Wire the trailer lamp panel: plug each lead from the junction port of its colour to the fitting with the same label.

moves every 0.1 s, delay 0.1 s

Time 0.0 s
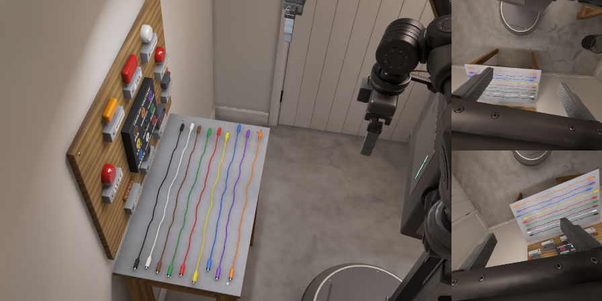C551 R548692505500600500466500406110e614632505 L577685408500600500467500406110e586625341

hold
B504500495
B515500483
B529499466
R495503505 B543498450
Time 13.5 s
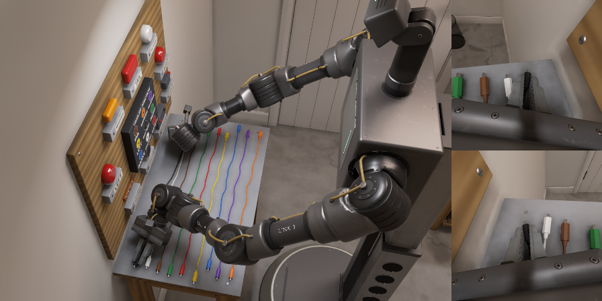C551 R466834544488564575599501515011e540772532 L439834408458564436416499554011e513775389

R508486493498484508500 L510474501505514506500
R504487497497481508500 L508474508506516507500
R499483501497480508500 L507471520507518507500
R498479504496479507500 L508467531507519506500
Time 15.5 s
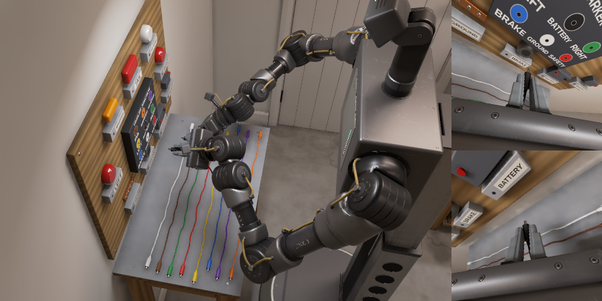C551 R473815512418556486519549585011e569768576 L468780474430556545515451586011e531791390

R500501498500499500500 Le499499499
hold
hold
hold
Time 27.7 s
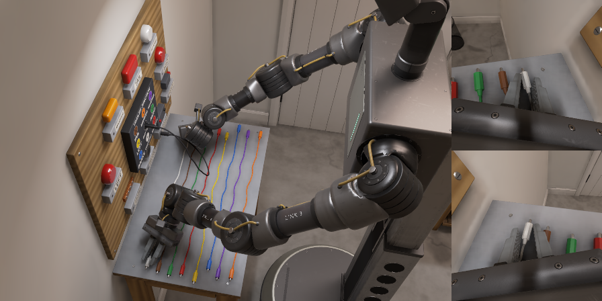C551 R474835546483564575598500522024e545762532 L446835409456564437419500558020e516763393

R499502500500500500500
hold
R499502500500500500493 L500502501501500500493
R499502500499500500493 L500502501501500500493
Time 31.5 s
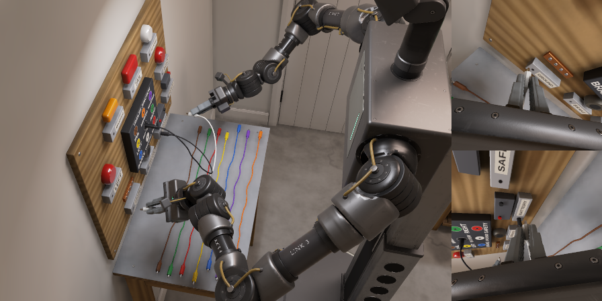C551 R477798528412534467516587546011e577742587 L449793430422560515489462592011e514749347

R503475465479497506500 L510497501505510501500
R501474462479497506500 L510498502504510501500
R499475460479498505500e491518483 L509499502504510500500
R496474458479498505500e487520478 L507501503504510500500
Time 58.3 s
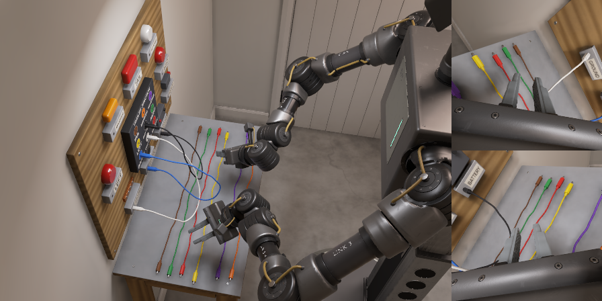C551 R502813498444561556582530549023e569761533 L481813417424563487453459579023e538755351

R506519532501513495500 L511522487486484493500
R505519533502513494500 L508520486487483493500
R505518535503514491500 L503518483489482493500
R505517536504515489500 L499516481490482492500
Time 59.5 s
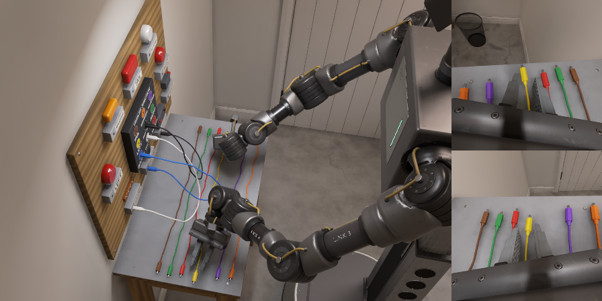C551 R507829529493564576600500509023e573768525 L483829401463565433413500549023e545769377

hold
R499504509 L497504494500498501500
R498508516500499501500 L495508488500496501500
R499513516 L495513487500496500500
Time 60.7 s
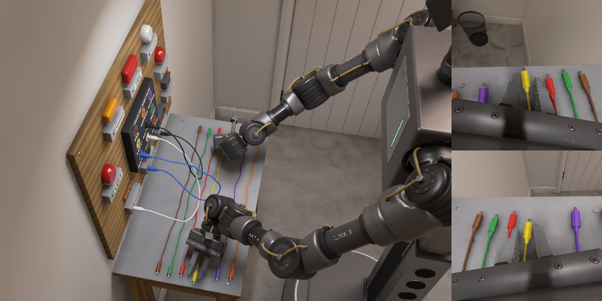C551 R507835535492564577600501510023e574768525 L482835397465564432411500545023e545769379

hold
L499502500
R498501500500500500485 L499502500500500500493
L499502500500500500493
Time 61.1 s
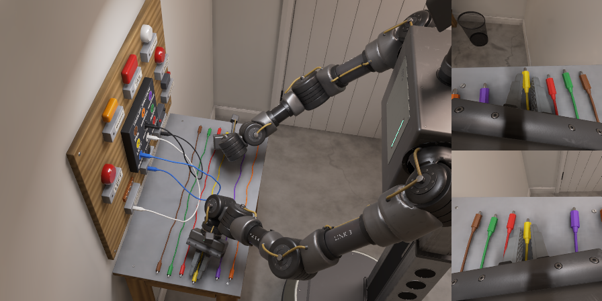C551 R507835534493564577600500510012e574768525 L482835397465564431411500545012e546769379

L499502500500500500494
L499502500500500500494
L499502500501500500494
hold
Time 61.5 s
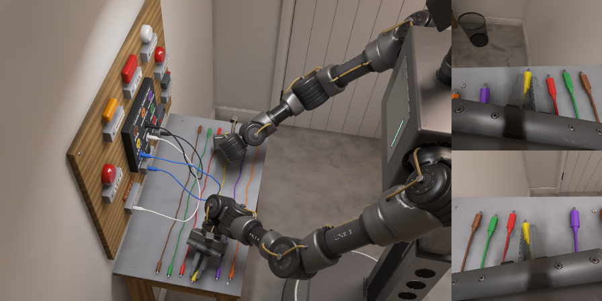C551 R507835534493564577600500510011e574768525 L482835397465563431411500545011e545769379

hold
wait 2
R499491495499499501500 L500492502501502500500
R499482489499497501500 L501482503501503501500
R499478482499492502500 L502476499502507504500
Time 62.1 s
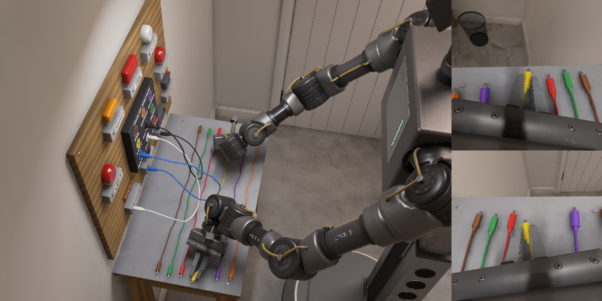C551 R507834534492564577599500510011e574768525 L482834397465564432411500546011e546769378

R499481476500487503500 L503477494504511506500
R499484472500484504500 L502479489506515508500
R497483469499482504500 L499478489507517509500
R493479468498482504500 L495474493507518509500
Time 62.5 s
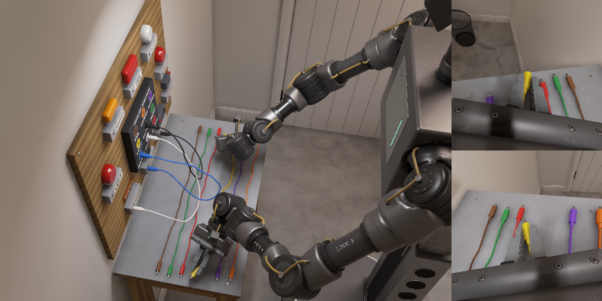C551 R506827526479564574597504524011e575767531 L483825396452565440418491557011e546768363

R489474468497482505500 L491468499508518508500
R485466467496482507500 L488460505508517507500
R483461466495482508500 L486455509509517507500
R481455465494482508500 L483450513509518507500
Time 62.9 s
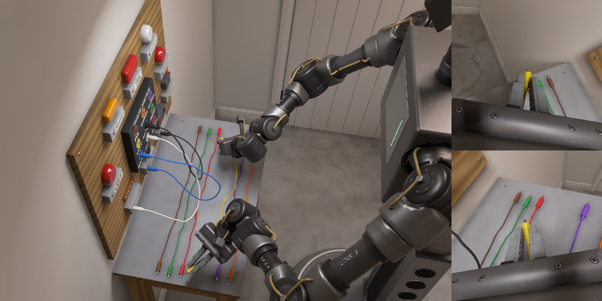C551 R503817513458564564588511547011e574764536 L480814395433563461435477572011e544760346

R480453464494483508500 L482449514509518506500
R480451463493482508500 L481450516508519505500
R482453462493482507500 L481453518508519504500e516510488
R484454462493481506500 L480456519507520504500e521522498
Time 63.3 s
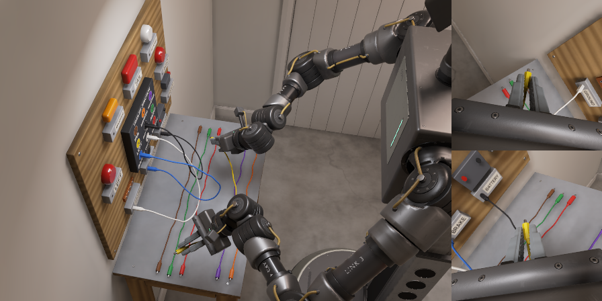C551 R495800500438563547573524564011e571759539 L473795400422561485455463582011e544754336

R486456461493481506500 L480460519506520503500e521529510
R488458460493480506500 L480464517505520503500e512522516
R490460460493481505500 L480468516504520502500e500510516
R490462460493480504500 L480472515503520501500
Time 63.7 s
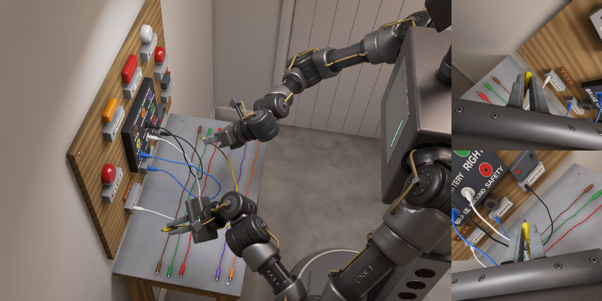C551 R490783485424561524553536577011e569758539 L466779407419558511480455587011e551763339

R488461460493480504500 L479472516503521500500
R480463461493481504500e510525456 L477472515503521500500
R471465464494482504500e503518446 L475471514502519500500
R459475474496487503500e491502453 L473473508502514500500
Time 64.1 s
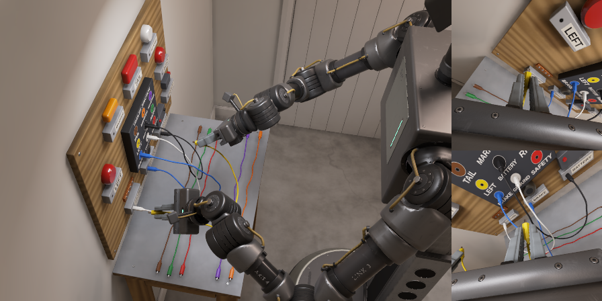C551 R485768469419558497530545584011e573767527 L458769413425556535504452587011e545759342

R448483483497491502500 L473475503501510500500
R444492493 L474480499
R446497499 L477484498500502500500
R456499502500500501500 L482488498
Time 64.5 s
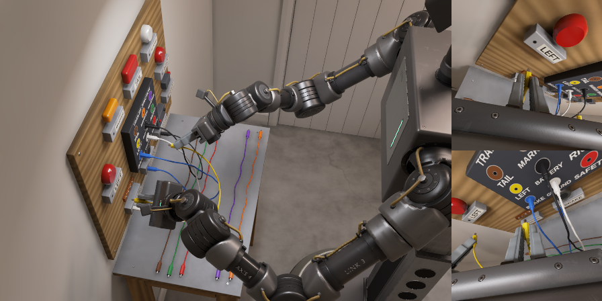C551 R467761461419556484517549585011e567764512 L448759415431556546517450585011e536750344

R468500502 L488490498
R482500501 L493493498
hold
R499500501
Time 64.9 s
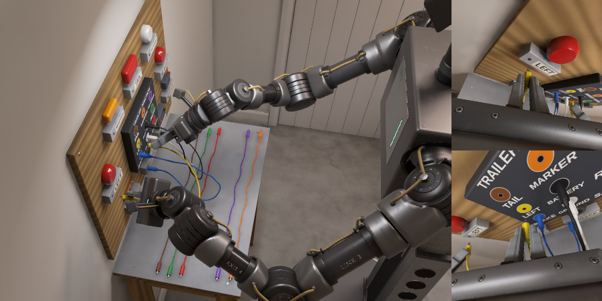C551 R454761462419556483516550585011e559755510 L442756414431556547517450585011e533746346

L501500500
hold
hold
hold
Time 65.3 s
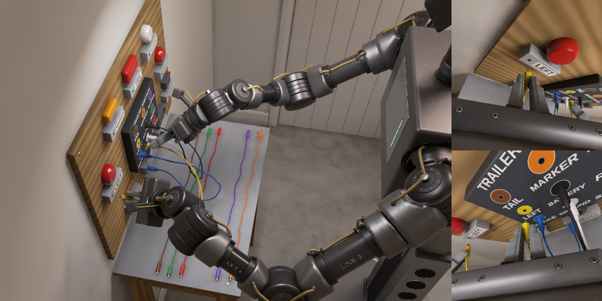C551 R453761462418555484517550585011e559755511 L442756414431556546517450585011e533746346

hold
R496500502 L496500500
R493500503 L493500501
R490500503 L491500502
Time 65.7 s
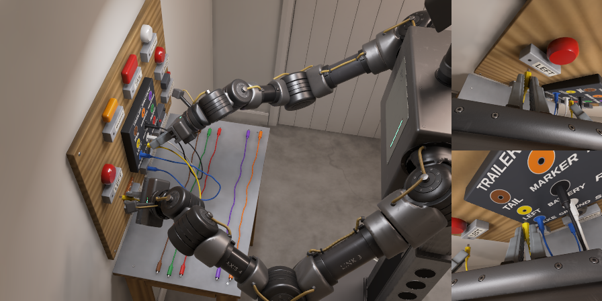C551 R453761462418555484517550585011e559755511 L442756414431556546517450585011e533746346

R491500502 L491501502
R492500502 L492500501
R493500502 L492499501
R492499502 L493499502
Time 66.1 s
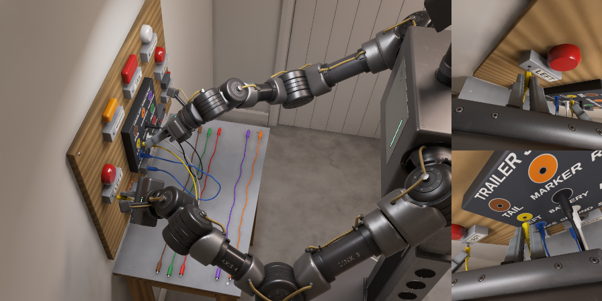C551 R449761463418555484517550585011e557752510 L438756415431556547517450585011e531744348

R492500502 L492500502500500501500
R490500502 L491501502
R489500502 L489501503
R487501502 L487501503501499501500
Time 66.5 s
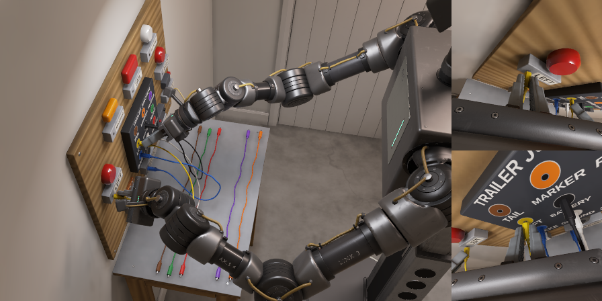C551 R447761463419556484517549585011e556750509 L437756415431556547518450585011e530743349

R486501502500501502500 L485501504501499502500
L487502503
hold
hold
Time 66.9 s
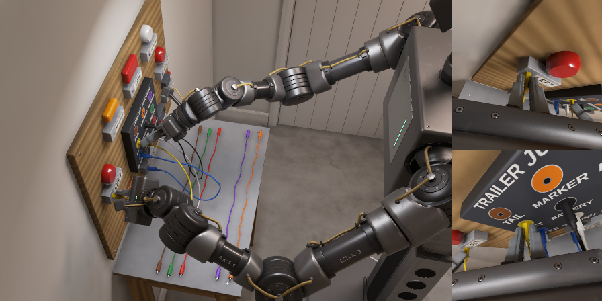C551 R446761464419556484517549586011e555748509 L435756415431555546518451585011e529743350

R492500501499500501500 L492501501501500500500
R496500501 L496500500
R499500500499500501500 L499500500500500500500
R502500500 L502500500
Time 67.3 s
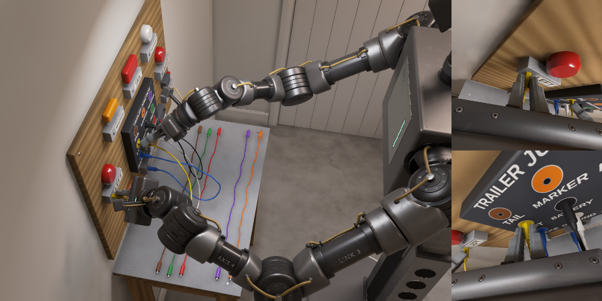C551 R446761464419556484517549586011e555749509 L435756415431556547518450585011e529742350

R503500500500500500500 L502500500
L502500500
hold
hold
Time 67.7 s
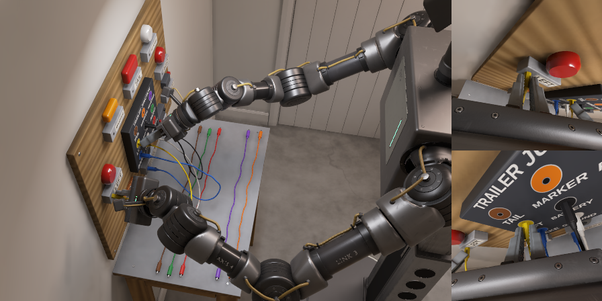C551 R446761464419556483517550585011e555750510 L435756415431555547518450585011e530743349

R500500501e501502497 L500500500
R499500501500500500512 L499500501500500500512
hold
hold
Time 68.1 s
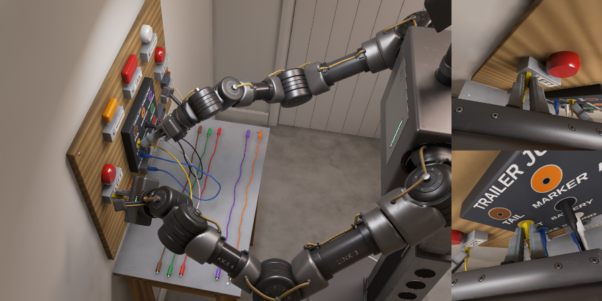C551 R446761464419556483516550585011e556750509 L435756415431555547518450585011e530743349

L499500500
R501499500 L500499499
R510493502 L507494495
R520488504 L515490490
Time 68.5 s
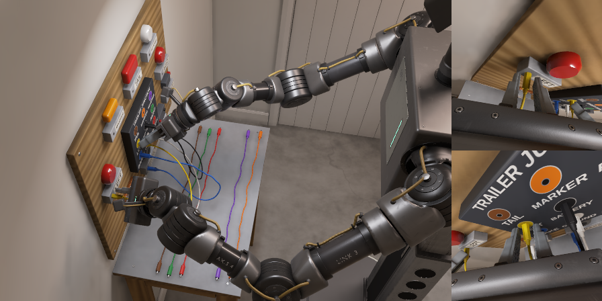C551 R446761464419556483517550585023e556750509 L435756415431555547518450585023e530743349

R528486507 L518490487
R532487508 L518493487e508503488
R538488510 L517497486
R544488511 L518500485
